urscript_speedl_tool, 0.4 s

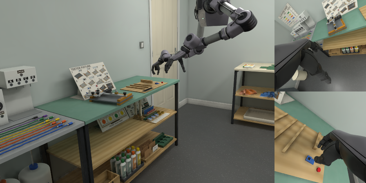R 173 421 2261, 0 100 0, -73 0 68, 32, tips 15 23 125, 23 70 125, 5 71 125, -11 40 66, -27 37 60. L 244 263 1481, 0 100 0, 100 0 -8, 96, tips 15 12 123, 26 -105 124, 5 -106 125, -16 -106 122, -40 -102 103. Base. Camera 541, -1 26 97, 100 4 0

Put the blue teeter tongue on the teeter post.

speedl(in_tool([0.000, 0.000, 0.000, 0.00, 0.00, 0.00]), a=5) # right
rq_move(170) # right
set_thumb([0.000, 0.000, 0.000]) # right
set_index([0.000, 0.000, 0.000]) # right
set_middle([0.000, 0.000, 0.000]) # right
set_ring([0.000, 0.000, 0.000]) # right
set_little([0.000, 0.000, 0.000]) # right
speedl(in_tool([0.000, 0.000, 0.000, 0.00, 0.00, 0.00]), a=5) # left
rq_move(0) # left
set_thumb([0.000, 0.000, 0.000]) # left
set_index([0.000, 0.000, 0.000]) # left
set_middle([0.000, 0.000, 0.000]) # left
set_ring([0.000, 0.000, 0.000]) # left
set_little([0.000, 0.000, 0.000]) # left
set_base([-0.015, 0.000, -0.024])
